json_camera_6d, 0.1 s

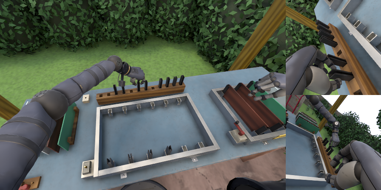R 451 4 503, -49 47 74, -84 -48 -25, 10, tips 15 29 125, 15 64 126, 6 44 74, -10 40 66, -21 39 60. L -27 -70 763, 0 43 90, -98 17 -8, 10, tips 15 -29 124, 15 -65 125, 7 -44 74, -10 -40 66, -21 -39 60. Base. Camera 660, 0 -65 -76
{"right": {"position": [0.451, 0.004, 0.503], "rotation": [-0.240, 0.739, -0.629, -0.840, -0.483, -0.247], "gripper": 0.010, "thumb": [0.015, 0.029, 0.125], "index": [0.015, 0.064, 0.126], "middle": [0.006, 0.044, 0.074], "ring": [-0.010, 0.040, 0.066], "little": [-0.021, 0.039, 0.060]}, "left": {"position": [-0.027, -0.070, 0.763], "rotation": [0.188, 0.888, -0.420, -0.982, 0.171, -0.079], "gripper": 0.010, "thumb": [0.015, -0.029, 0.124], "index": [0.015, -0.065, 0.125], "middle": [0.007, -0.044, 0.074], "ring": [-0.010, -0.040, 0.066], "little": [-0.021, -0.039, 0.060]}, "base": [0.000, 0.000, 0.000]}

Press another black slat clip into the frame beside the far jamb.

{"right": {"position": [0.451, 0.004, 0.503], "rotation": [-0.240, 0.739, -0.630, -0.840, -0.483, -0.247], "gripper": 0.010, "thumb": [0.015, 0.029, 0.125], "index": [0.015, 0.065, 0.126], "middle": [0.006, 0.044, 0.074], "ring": [-0.010, 0.040, 0.066], "little": [-0.021, 0.039, 0.059]}, "left": {"position": [-0.027, -0.070, 0.763], "rotation": [0.188, 0.887, -0.421, -0.982, 0.171, -0.079], "gripper": 0.004, "thumb": [0.015, -0.033, 0.124], "index": [0.016, -0.060, 0.125], "middle": [0.006, -0.043, 0.073], "ring": [-0.010, -0.040, 0.066], "little": [-0.022, -0.040, 0.059]}, "base": [0.000, 0.000, 0.000]}
